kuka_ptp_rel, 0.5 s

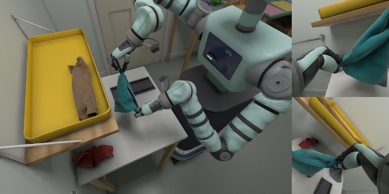R joints 116 56 -85 112 101 -96 119, 519 -80 318, 7 0 -100, 99 -9 7, 0, tips 11 31 106, 18 42 106, 3 45 106. L joints 40 20 -33 126 34 -113 120, 509 46 195, 41 -46 -79, -88 -43 -21, 0, tips 11 -32 105, 19 -40 105, 4 -42 107. Torso joints 227. Base. Camera 613 335 709, -26 -53 -80, -91 41 3

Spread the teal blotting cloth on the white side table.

R: PTP_REL {A1 -7.70, A2 6.41, A3 6.33, A4 4.61, A5 -5.46, A6 11.40, A7 -21.29}
L: PTP_REL {A1 3.05, A2 2.15, A3 5.16, A4 2.03, A5 14.59, A6 -7.44, A7 -7.79}
